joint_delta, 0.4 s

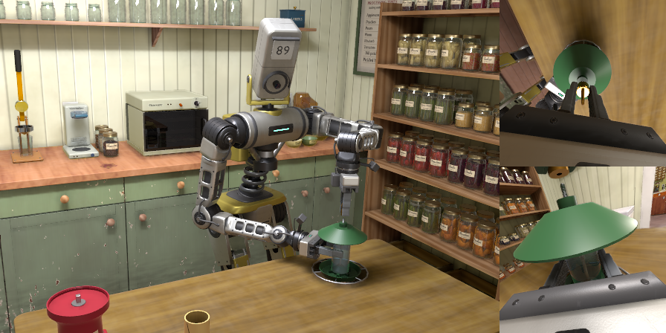R joints -13 5 -20 104 -33 0 -147, 468 -71 80, 94 34 0, 34 -94 0, 53. L joints 88 -3 -82 67 -95 97 119, 465 -72 208, 0 0 -100, 77 -64 0, 22. Torso joints 437. Base. Camera 1348 -1230 717, -73 64 -26, 66 75 2

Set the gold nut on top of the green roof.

R501500500499500500500494 L485502490503491486501490 B500500500
